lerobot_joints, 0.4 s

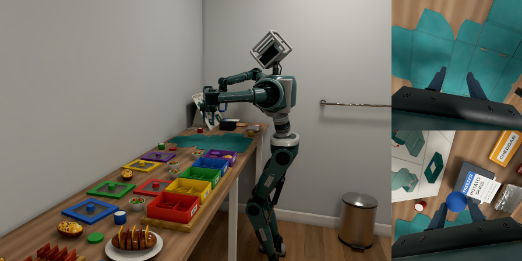R joints 116 56 -117 109 -82 81 -74, 442 -276 158, 4 -4 -100, -84 -55 -1, 47. L joints 86 26 -86 98 -92 88 -15, 450 56 124, 1 -7 -100, -100 -5 -1, 49. Torso joints 451. Base. Camera -180 2085 553, 33 -92 -23, -94 -33 -1
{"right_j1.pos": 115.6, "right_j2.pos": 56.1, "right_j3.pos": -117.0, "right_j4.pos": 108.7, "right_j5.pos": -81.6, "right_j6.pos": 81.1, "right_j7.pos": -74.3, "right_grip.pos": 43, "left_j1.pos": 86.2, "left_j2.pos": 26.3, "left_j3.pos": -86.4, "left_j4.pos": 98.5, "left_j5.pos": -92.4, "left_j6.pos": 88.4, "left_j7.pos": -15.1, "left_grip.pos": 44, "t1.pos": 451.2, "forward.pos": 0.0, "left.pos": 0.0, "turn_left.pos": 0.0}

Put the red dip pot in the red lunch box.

{"right_j1.pos": 115.5, "right_j2.pos": 67.3, "right_j3.pos": -117.5, "right_j4.pos": 109.4, "right_j5.pos": -82.2, "right_j6.pos": 82.9, "right_j7.pos": -83.9, "right_grip.pos": 34, "left_j1.pos": 82.5, "left_j2.pos": 10.6, "left_j3.pos": -86.3, "left_j4.pos": 79.0, "left_j5.pos": -100.5, "left_j6.pos": 78.7, "left_j7.pos": 12.1, "left_grip.pos": 44, "t1.pos": 451.1, "forward.pos": 0.0, "left.pos": 0.0, "turn_left.pos": 0.0}
